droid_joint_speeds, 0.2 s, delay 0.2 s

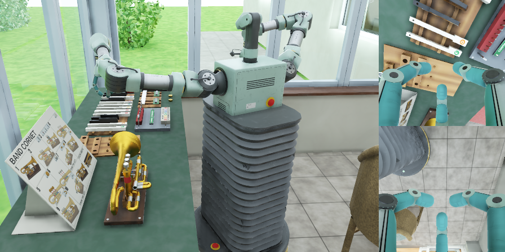R joints 143 47 -125 130 -85 90 -86, 344 -219 218, 0 0 -100, 60 -80 0, 27, tips 0 -22 132, 18 11 133, -19 11 133. L joints 139 81 -120 88 -137 140 -106, 372 573 212, 0 -1 -100, 51 -86 1, 39, tips 0 28 147, 24 -14 146, -24 -14 146. Torso joints 259. Base. Camera -1136 861 735, 81 -40 -43, -44 -90 0

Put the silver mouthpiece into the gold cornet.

[0.00, 0.00, 0.00, 0.00, 0.00, 0.00, 0.00, 0.81, 0.000, 0.000, 0.000, 0.000, 0.000, 0.000, 0.000, 0.000, 0.000, -0.04, 0.18, 0.08, -0.58, -0.38, -0.02, 0.38, 0.72, 0.000, 0.000, 0.000, 0.000, 0.000, 0.000, 0.000, 0.000, 0.000, 0.000, 0.000, 0.000, 0.00]
